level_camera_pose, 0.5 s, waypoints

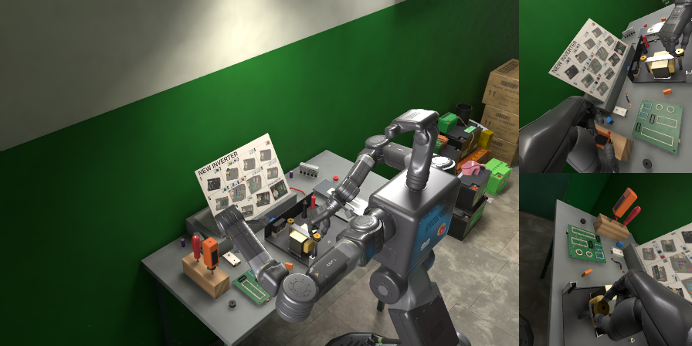R 213 1258 1373, 0 100 1, -99 0 -14, 8, tips 16 30 124, 15 64 127, 6 44 67, -10 40 59, -21 40 54. L -82 1101 1162, 0 100 0, 6 0 -100, 20, tips 17 -22 107, 17 -72 108, 6 -43 74, -10 -40 66, -21 -39 59. Base. Camera 1375, 0 57 82, 100 1 0
R553815593500600501401500486008t500500500i500500500m500500500r500500500l500500500 L480775541500600500506500400020t500500500i500500500m500500500r500500500l500500500 B500500500

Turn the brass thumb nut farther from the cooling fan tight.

R553815593501600500401501516000t504544477i511450469m500501496r500502497l500501498 L479775540500600500506500400021m500499500r500500499
